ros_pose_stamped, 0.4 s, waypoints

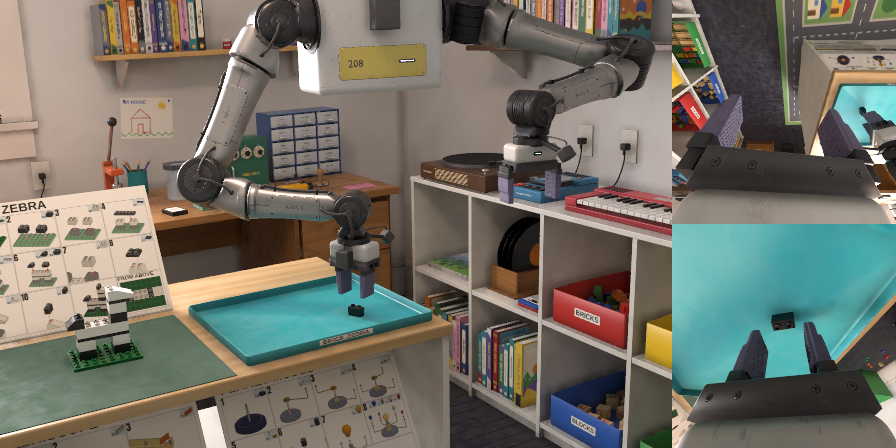R 259 -143 844, 0 0 -100, 81 58 0, 46. L 393 192 1039, 0 0 -100, 0 -100 0, 94. Base. Camera 1779 -664 1379, -93 29 -24, 31 95 -4
right_pose: {position: {x: 0.2587, y: -0.1429, z: 0.8439}, orientation: {x: 0.456, y: 0.890, z: 0.000, w: 0.002}}
right_gripper: {position: 0.0464}
left_pose: {position: {x: 0.3929, y: 0.1916, z: 1.0394}, orientation: {x: 1.000, y: 0.000, z: 0.000, w: 0.000}}
left_gripper: {position: 0.0940}
base: {forward: 0.0000, left: 0.0000, turn_left: 0.000}

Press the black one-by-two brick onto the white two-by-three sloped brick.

right_pose: {position: {x: 0.2583, y: -0.1447, z: 0.8014}, orientation: {x: 0.452, y: 0.892, z: 0.002, w: -0.002}}
left_pose: {position: {x: 0.3928, y: 0.1917, z: 1.0394}, orientation: {x: 1.000, y: 0.000, z: 0.000, w: 0.000}}
